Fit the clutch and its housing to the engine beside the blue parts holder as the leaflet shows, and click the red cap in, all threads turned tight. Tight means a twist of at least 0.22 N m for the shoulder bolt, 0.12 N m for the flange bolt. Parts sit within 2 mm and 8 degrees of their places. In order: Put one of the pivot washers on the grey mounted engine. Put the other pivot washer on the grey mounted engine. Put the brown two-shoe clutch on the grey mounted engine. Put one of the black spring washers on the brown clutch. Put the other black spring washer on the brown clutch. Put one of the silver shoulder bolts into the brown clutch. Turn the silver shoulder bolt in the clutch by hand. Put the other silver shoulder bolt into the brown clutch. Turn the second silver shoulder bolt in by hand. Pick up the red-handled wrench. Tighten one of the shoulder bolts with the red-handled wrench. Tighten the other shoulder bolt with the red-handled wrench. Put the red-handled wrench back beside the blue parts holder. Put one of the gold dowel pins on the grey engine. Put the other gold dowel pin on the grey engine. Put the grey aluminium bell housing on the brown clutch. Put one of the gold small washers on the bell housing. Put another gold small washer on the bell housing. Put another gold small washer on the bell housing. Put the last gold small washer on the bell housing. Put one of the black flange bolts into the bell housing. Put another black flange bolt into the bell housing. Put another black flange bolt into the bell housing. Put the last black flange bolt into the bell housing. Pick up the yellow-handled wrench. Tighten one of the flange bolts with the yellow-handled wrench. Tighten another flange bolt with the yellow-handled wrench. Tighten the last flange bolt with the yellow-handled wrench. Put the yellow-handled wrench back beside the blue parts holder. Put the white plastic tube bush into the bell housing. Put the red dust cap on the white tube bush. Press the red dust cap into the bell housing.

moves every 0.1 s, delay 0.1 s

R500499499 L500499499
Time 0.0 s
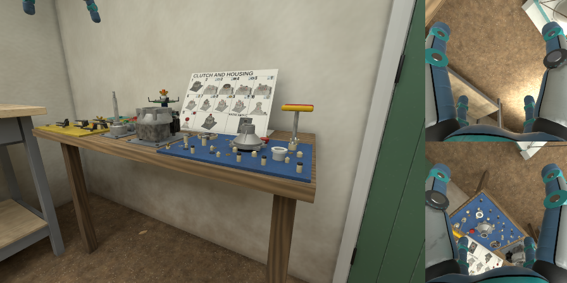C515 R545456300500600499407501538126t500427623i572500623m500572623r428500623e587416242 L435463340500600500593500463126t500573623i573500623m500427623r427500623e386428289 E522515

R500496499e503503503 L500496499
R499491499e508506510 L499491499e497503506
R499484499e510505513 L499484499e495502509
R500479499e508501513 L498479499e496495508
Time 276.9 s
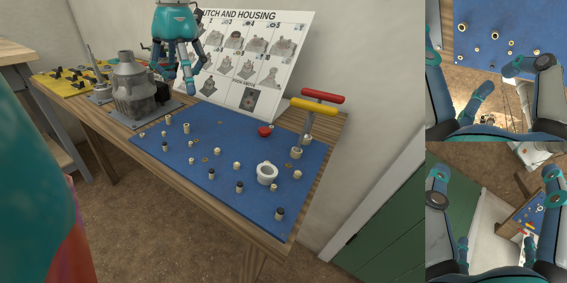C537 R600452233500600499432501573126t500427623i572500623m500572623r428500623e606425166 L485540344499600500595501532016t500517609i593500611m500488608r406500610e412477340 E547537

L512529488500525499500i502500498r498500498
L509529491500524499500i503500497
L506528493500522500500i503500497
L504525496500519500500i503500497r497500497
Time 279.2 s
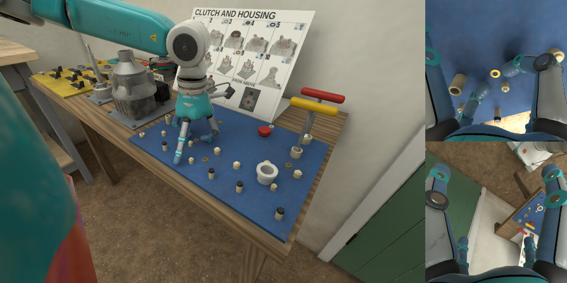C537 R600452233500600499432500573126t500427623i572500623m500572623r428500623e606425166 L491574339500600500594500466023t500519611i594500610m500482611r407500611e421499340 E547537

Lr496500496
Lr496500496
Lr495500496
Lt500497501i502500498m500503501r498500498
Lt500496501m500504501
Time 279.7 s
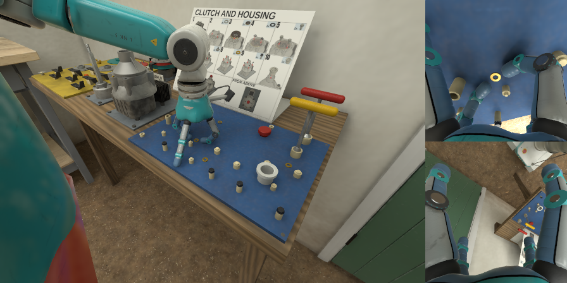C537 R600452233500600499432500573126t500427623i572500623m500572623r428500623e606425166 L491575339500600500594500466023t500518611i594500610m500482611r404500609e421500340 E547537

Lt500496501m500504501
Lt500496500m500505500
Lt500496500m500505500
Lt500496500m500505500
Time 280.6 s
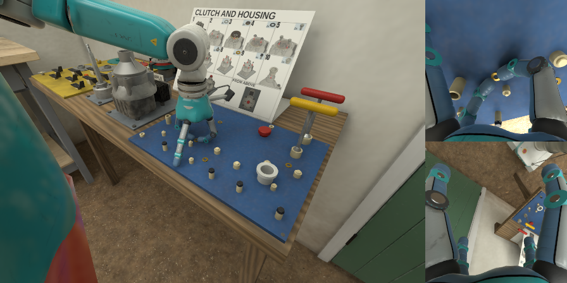C537 R600452233500600499432500573126t500427623i572500623m500572623r428500623e606425166 L491575339500600500594500466009t500511611i594500611m500489611r404500609e421500340 E547537

Li497500502r505500504
Li498500502r505500504
hold
Li495500503r505500504
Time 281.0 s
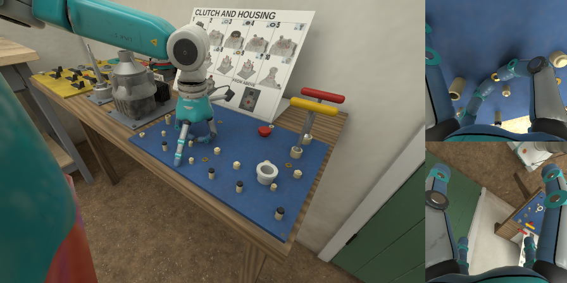C537 R600452233500600499432500573126t500427623i572500623m500572623r428500623e606425166 L491575339500600500594500466009t500511611i591500613m500489611r406500611e421500340 E547537

L499499500i496500503
L499493500500498500500
L499484500500494499500t500497498i495500504r505500504
L498472500499484497500i497500502r505500504
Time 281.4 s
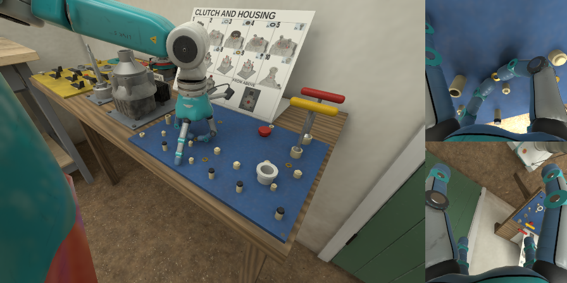C537 R600452233500600499432500573126t500427623i572500623m500572623r428500623e606425166 L491573339500600500595500468008t500511611i588500615m500490611r410500613e421499340 E547537

L496461501498473494500i499500500r506500504
L490451505497462492500i501500499r504500502
L483444510495456491500
L473445515492453491500r502500501
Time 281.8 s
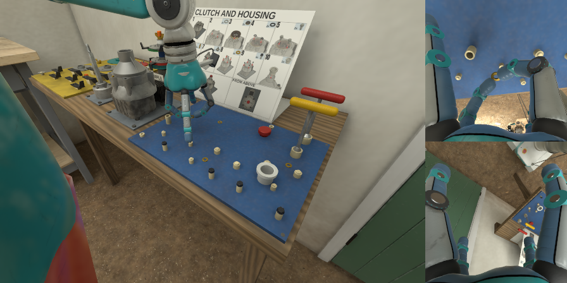C537 R600452233500600499432500573126t500427623i572500623m500572623r428500623e606425166 L488556341510600499599490513008t500511611i584500618m500490611r416500617e413490340 E547537

L466451519490453492500
L462461521490456492500
L462470522490460493500
L467479520491468495500
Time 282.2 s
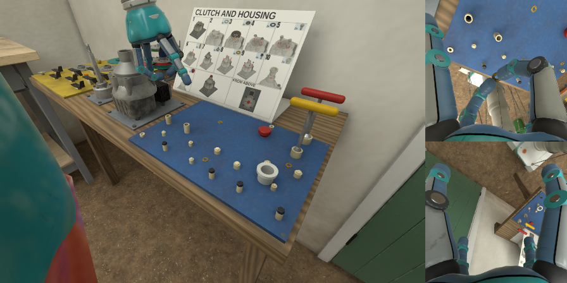C537 R600452233500600499432501573126t500427623i572500623m500572623r428500623e606425166 L474537349524597496567487573008t500511611i585500618m500490611r417500618e399461331 E547537

L474486517492475496500
L477491514494482497500
L477491514496488498500t500498499i504500497m500502499
L472490517498494499500i505500496r498500499
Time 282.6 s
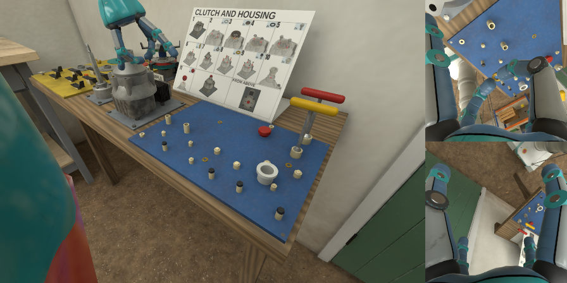C537 R600452233500600499432501573126t500427623i572500623m500572623r428500623e606425166 L463532356530595495537493593008t500511611i585500618m500490611r417500618e399440322 E547537

L464489521
L455489527i505500496r498500499
L450492530
L452500529
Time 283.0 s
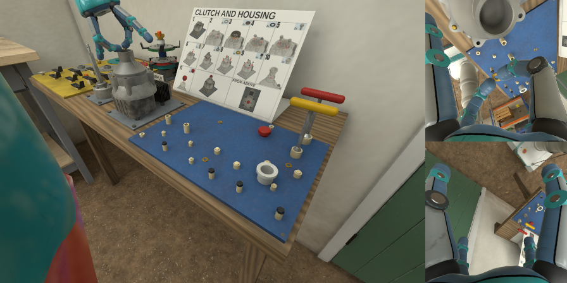C537 R600452233500600499432500573126t500427623i572500623m500572623r428500623e606425166 L446528367531595495534493594008t500511611i585500617m500490611r415500617e399435318 E547537

L458509525
L470519518
L480525512
L489522506
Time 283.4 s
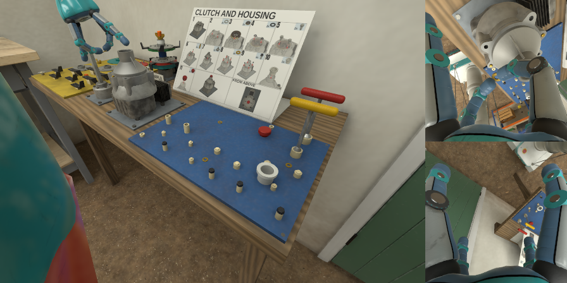C537 R600452233500600499432500573126t500427623i572500623m500572623r428500623e606425166 L431533376531595495534493594008t500511611i586500617m500490611r415500617e397441320 E547537

L495515502
L499509500
L500504499
hold
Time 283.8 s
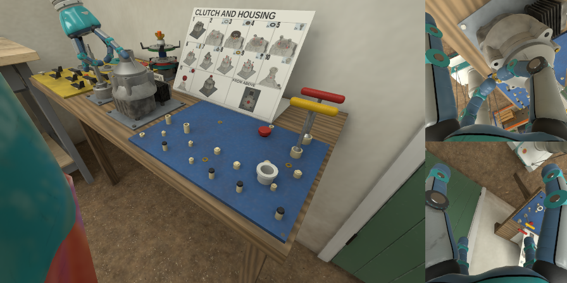C537 R600452233500600499432500573126t500427623i572500623m500572623r428500623e606425166 L429540378531595495534493594008t500511611i586500617m500490611r415500617e396446323 E547537

hold
L500503500t500497498m500503498
L501508500
L502510500i504500497
L503509500m500504498r501500500
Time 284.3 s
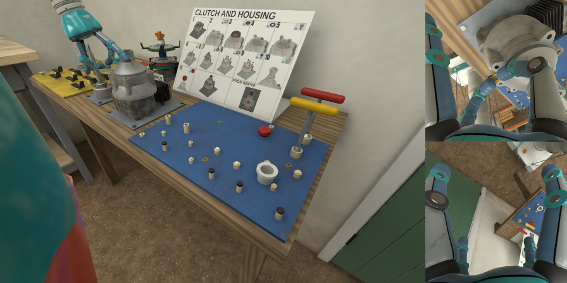C537 R600452233500600499432500573126t500427623i572500623m500572623r428500623e606425166 L429542378531595495534493594008t500511611i586500617m500490611r415500617e396447324 E547537

L503507500
L501505500
Lr501500501
Li502500498m500505497
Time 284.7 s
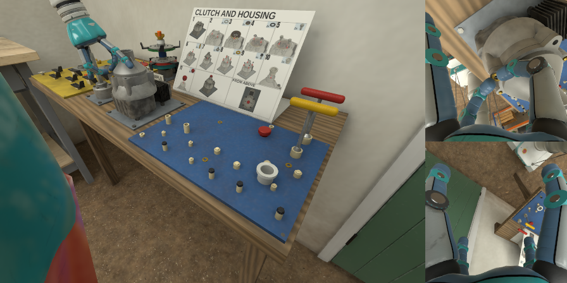C537 R600452233500600499432500573126t500427623i572500623m500572623r428500623e606425166 L430545378531595495534493594008t500510611i587500616m500490611r416500617e396450325 E547537

hold
Lr502500501
Li502500498m500503498r501500500
Lt500499500i502500499m500501500r499500500
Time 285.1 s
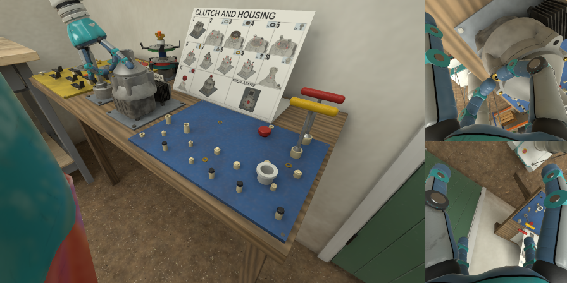C537 R600452233500600499432500573126t500427623i572500623m500572623r428500623e606425166 L430545378531595495534493594008t500511611i585500617m500490611r417500618e396450325 E547537

Lt500501500i501500499m500499500
L500500499t500502500i502500499m500498500
Lt500503500m500497500
Li499500501r498500499
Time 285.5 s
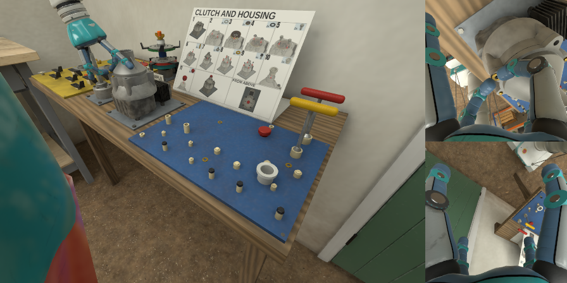C537 R600452233500600499432500573126t500427623i572500623m500572623r428500623e606425166 L430546378531595496534493594008t500511611i585500617m500490610r415500618e396450325 E547537

L500499500i499500500
Lt500502500i501500500
hold
Li502500499
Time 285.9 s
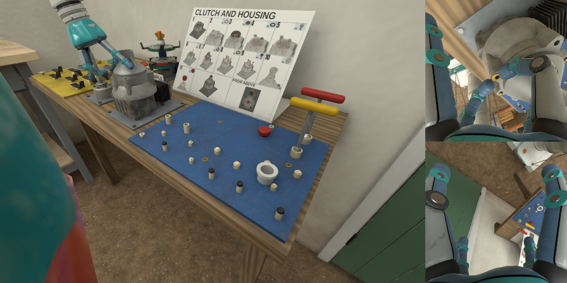C537 R600452233500600499432500573126t500427623i572500623m500572623r428500623e606425166 L430546378531595495534493594013t500514610i585500618m500487611r414500617e396450325 E547537

Li504500497m500499500r498500498
Lt500504501i507500495m500495501r496500497
L498495500i508500494r491500493
L497490500i506500495m500496500r490500492
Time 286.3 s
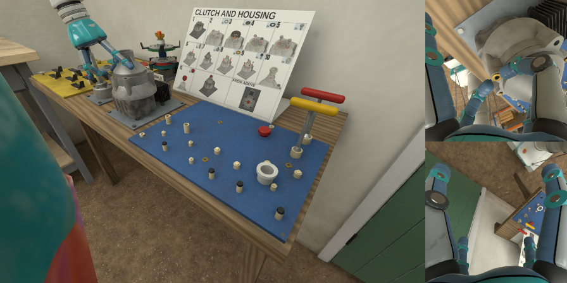C537 R600452233500600499432500573126t500427623i572500623m500572623r428500623e606425166 L430546378531595495534493594017t500515611i589500615m500486611r415500617e396450325 E547537

L497486500i504500496
L498483500500501501500r495500495
L501475499501503503500i503500497r497500497
L505467498502504504500r498500498
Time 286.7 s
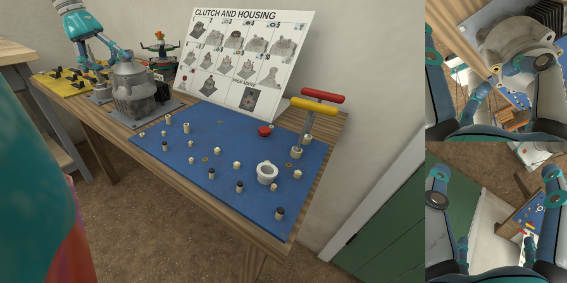C537 R600452233500600499432500573126t500427623i572500623m500572623r428500623e606425166 L429541378530595495535493593023t500518611i593500612m500482611r407500612e396447324 E547537

L514461496502505505500i503500497
L524461494502506506500r498500498
L536471492503507507500r498500498
L544482490503507508500i506500495r498500498
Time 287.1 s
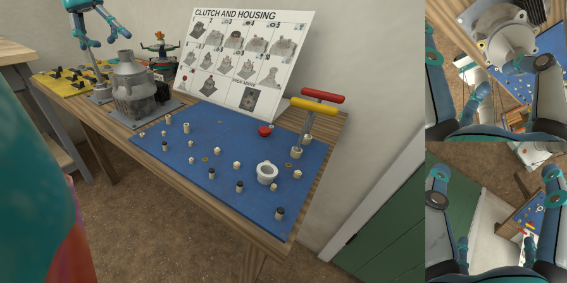C537 R600452233500600499432501573126t500427623i572500623m500572623r428500623e606425166 L435526376523597496542494590024t500519611i592500612m500482611r409500613e398439320 E547537

L547494489502507507500
L543501490502506506500i503500497r496500497
L534504492501505505500i502500498
L526504494501503504500
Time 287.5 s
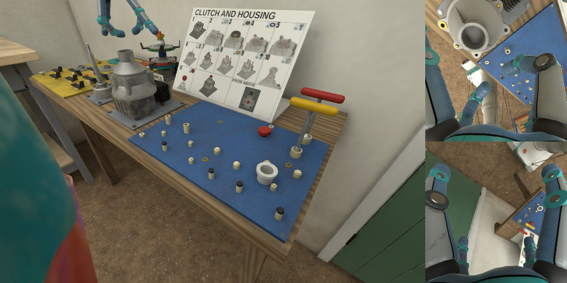C537 R600452233500600499432500573126t500427623i572500623m500572623r428500623e606425166 L454522372512599498552496585024t500519611i596500609m500482611r410500614e398446325 E547537

L526506494501503503500i502500498r497500497e507535518
L529508493501504504500i503500497r497500497
L532509492501505505500r497500497
L533509492501504505500
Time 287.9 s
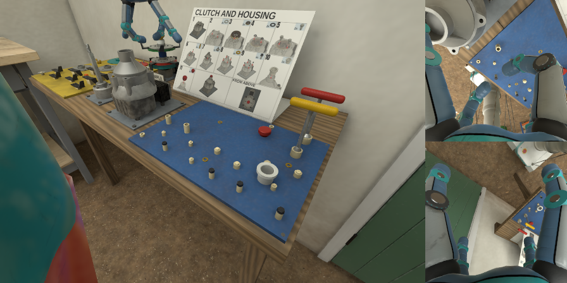C537 R600452233500600499432500573126t500427623i572500623m500572623r428500623e606425166 L466525369506600499557498582024t500519611i594500610m500482611r407500611e401462333 E547537

L529507493501503503500i502500498
L524506494501502501500
L526509493
L532514492
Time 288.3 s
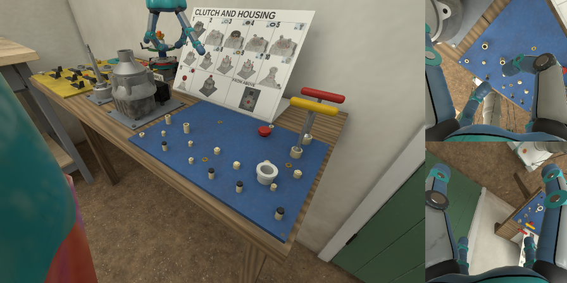C537 R600452233500600499432500573126t500427623i572500623m500572623r428500623e606425166 L478529367500600500561500579024t500519611i594500611m500482611r407500611e410474340 E547537

L541523491
L546532489
L542541489
L534547491500500500500
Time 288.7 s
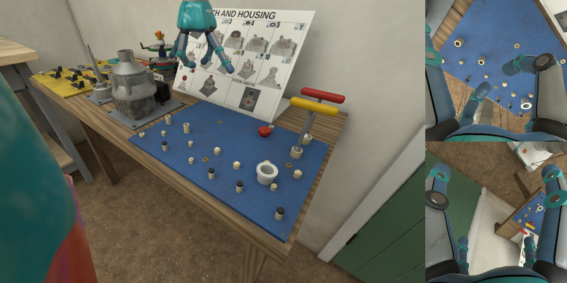C537 R600452233500600499432500573126t500427623i572500623m500572623r428500623e606425166 L495539363500600500562500579024t500519611i594500611m500482611r407500611e424486344 E547537

L522547494
L512541497
L505529498
L501518499
